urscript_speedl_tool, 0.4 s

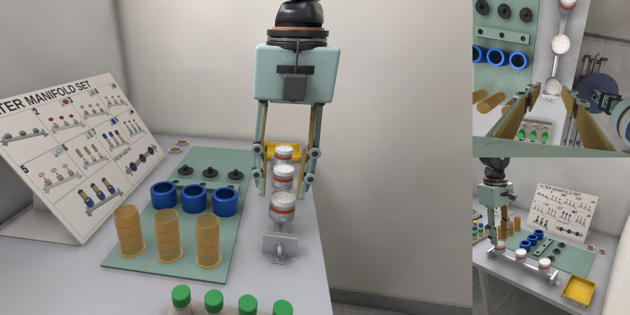R 90 261 444, 0 100 0, 99 0 -14, 60. Camera 389, 1 43 90, 100 -2 0

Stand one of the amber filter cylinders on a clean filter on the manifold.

speedl(in_tool([-0.115, -0.155, -0.067, 0.00, 0.00, 0.00]), a=5)
rq_move(169)
